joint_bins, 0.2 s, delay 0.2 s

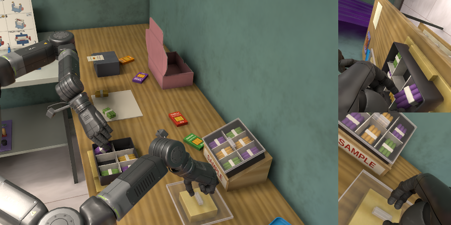R joints 95 51 -77 84 -115 66 -146, 652 -299 81, 4 0 -100, 100 4 4, 26, tips 15 26 125, 24 67 126, 7 67 125, -10 40 66, -22 39 60. L joints 102 37 -93 130 54 -52 8, 426 -8 67, 52 -1 -85, -3 100 -3, 14, tips 14 -26 124, 16 -66 125, 7 -44 68, -10 -41 60, -22 -40 55. Torso joints 188. Base. Camera 332 -930 853, 26 77 -58, 95 -29 4

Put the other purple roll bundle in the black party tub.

128 128 128 128 128 128 128 69 128 128 128 128 128 128 128 128 128 128 128 128 128 128 128 128 128 128 128 128 128 128 46 128 129 128 128 127 128 128 128 128 128 128 128 128 128 128 128 128 128 128
